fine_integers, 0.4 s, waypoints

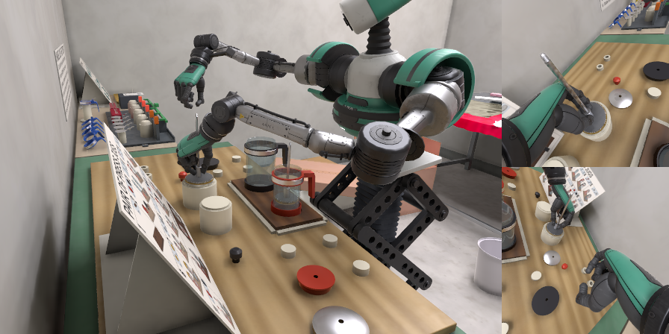R 511 -278 225, 0 0 -100, 77 64 0, 11, tips 18 28 107, 17 66 108, 7 43 74, -10 40 66, -21 39 59. L 569 -34 118, -18 -25 -95, -81 59 0, 7, tips 16 -35 124, 24 -58 125, 6 -58 125, -10 -43 56, -22 -42 51. Base. Camera 799 831 466, -38 -85 -36, -92 40 1
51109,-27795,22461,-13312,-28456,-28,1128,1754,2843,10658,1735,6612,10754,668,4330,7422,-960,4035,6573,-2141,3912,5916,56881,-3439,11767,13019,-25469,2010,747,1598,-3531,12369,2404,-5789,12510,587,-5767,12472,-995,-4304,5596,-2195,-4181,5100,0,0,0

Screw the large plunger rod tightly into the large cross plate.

51148,-27792,22406,-13252,-28422,28,1182,1728,2787,10583,1780,6565,10729,667,4336,7437,-963,4036,6483,-2119,3916,5925,57064,-3600,11511,2949,-28142,520,0,1695,-4997,11885,2173,-4691,12109,551,-5262,12271,-1023,-4249,5624,-2159,-4189,5111,-2,-46,-5
